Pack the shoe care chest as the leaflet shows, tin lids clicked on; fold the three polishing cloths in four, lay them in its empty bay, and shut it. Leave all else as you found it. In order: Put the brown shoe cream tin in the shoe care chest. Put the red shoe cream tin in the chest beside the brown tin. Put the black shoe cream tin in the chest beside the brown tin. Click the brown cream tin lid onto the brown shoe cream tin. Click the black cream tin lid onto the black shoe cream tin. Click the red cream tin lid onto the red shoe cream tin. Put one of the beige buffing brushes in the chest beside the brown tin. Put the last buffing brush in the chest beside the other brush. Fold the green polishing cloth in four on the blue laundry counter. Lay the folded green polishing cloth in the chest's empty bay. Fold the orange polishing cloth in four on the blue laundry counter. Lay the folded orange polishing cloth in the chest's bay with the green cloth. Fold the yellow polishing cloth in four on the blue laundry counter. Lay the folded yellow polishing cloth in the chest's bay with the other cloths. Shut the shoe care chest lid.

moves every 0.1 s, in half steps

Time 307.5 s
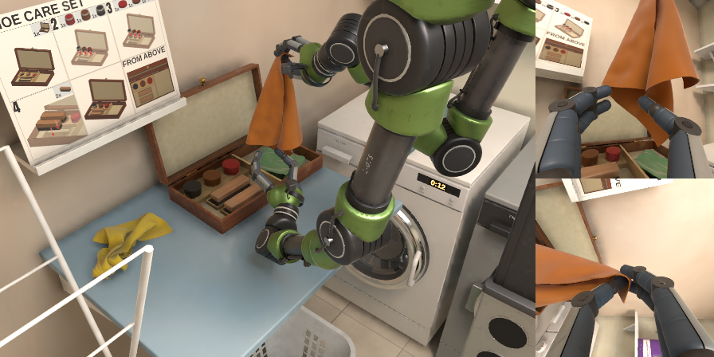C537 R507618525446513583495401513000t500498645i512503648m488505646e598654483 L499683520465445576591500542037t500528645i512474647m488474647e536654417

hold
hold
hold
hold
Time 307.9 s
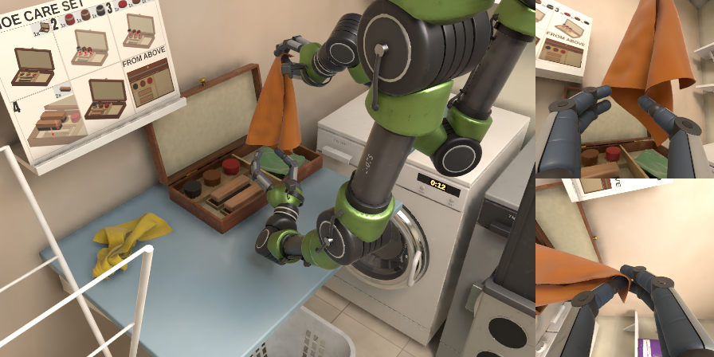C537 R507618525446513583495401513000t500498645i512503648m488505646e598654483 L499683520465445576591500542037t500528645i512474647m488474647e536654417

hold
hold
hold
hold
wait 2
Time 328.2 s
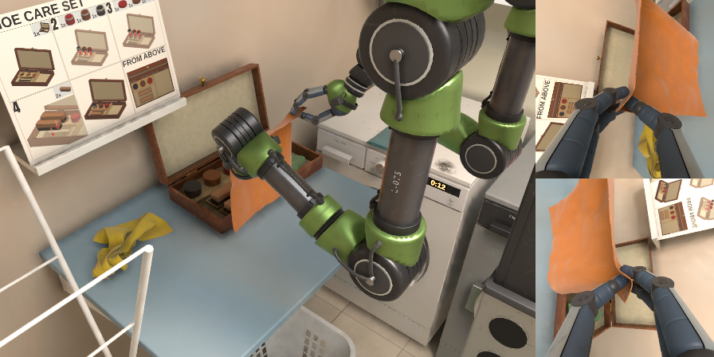C537 R517662539408538508466411530000t500498644i512502647m488505647e619656483 L479662495480538590534589471000t500506645i512497647m488499647e547656399

R494524508 L491524506
R489534513500500498500 L486534510498500499500
R487540513 L484540510
R487544513 L484544510
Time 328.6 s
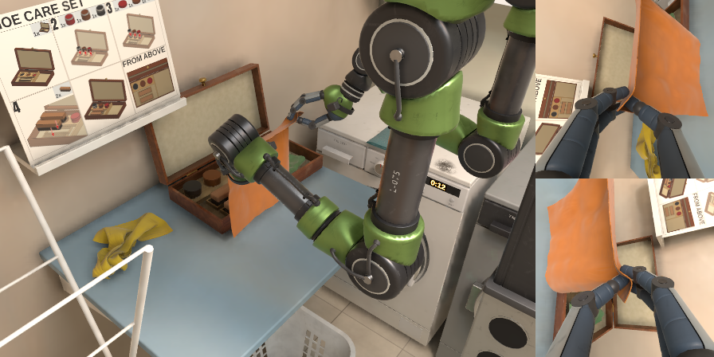C537 R515667540408539508465411531000t500498644i512502647m488505647e618656484 L477667497480538590535589470000t500506645i512497647m488499647e546656400

R490544511500500498500 L488544509498500499500
R497542505 L495542503
R505540497499500496500 L503538495498500499500
R518540488 L515538484497500497500
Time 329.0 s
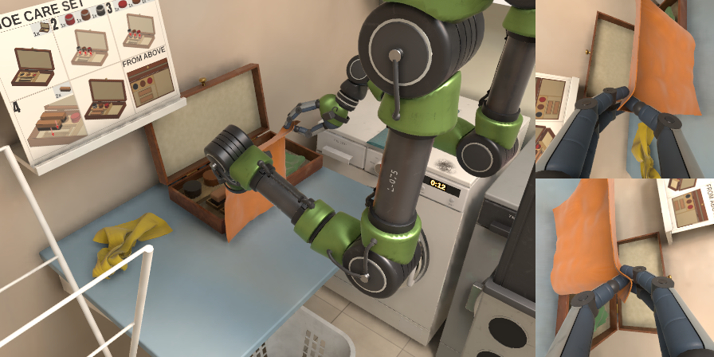C537 R513675542408540508464412531000t500498644i512502647m488505647e618656484 L475675498480539590535588469000t500506645i512497647m488499647e546656401

R526538479497500495500 L523538476
R533538474 L530538472495500495500
R532538472495500495500 L534538469
R534538471 L532536472495500495500
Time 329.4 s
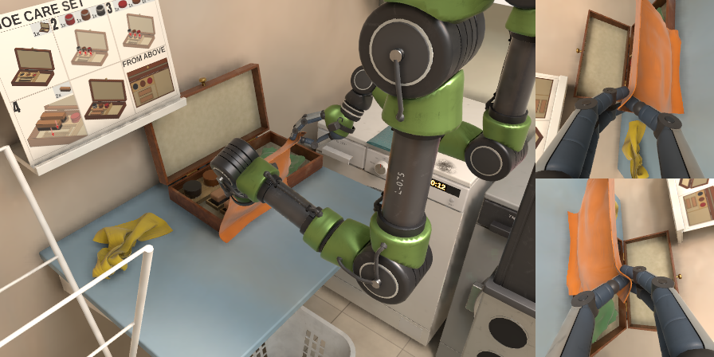C537 R518682538410542507462413533000t500498644i512502647m488505647e622656480 L480681494481542589538587467000t500506645i512497647m488499647e550656397

R532536472497498495500 L532536472
R534536471497498495500 L532536470497500495500
R536536469497500495500 L535538467495500495500
R537538466495500495500 L537538466
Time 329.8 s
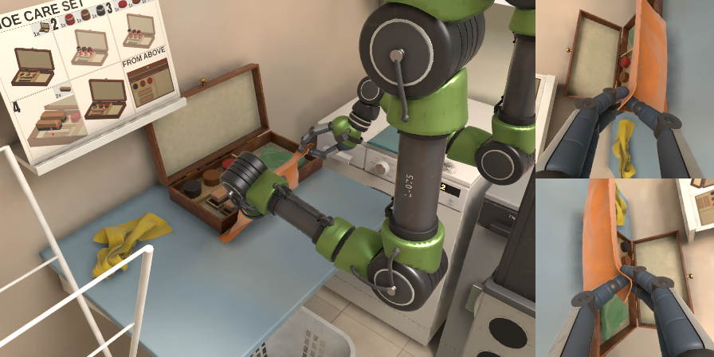C537 R523688534411545506460415534000t500498644i512502647m488505647e626656475 L485688490483544588540585465000t500506645i512497647m488499647e555656393

R539536464 L539538464495498497500
R541536464497500495500 L541536464495498497500
R541538466497500495500 L541536464495498495500
R539536466497502495500 L539536466495500495500
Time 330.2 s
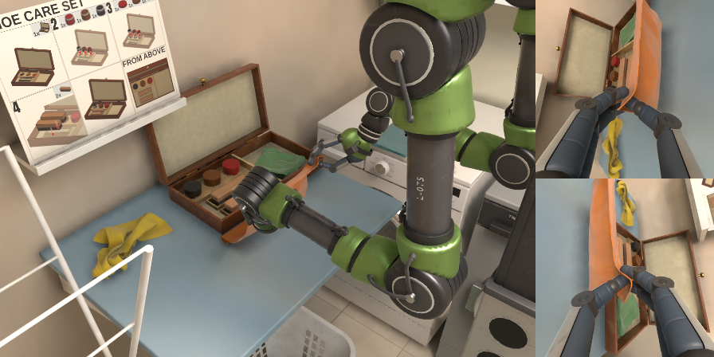C537 R529694528412547505457417536000t500498644i512502647m488505647e632654470 L491694484483547586542583463000t500506645i512497647m488499647e561654388

R538536468497502495500 L537536466
R539536466497500495500 L537536466495500497500
R539536466497500495500 L539536464495500495500
R541536464497500495500 L541536464495498495500
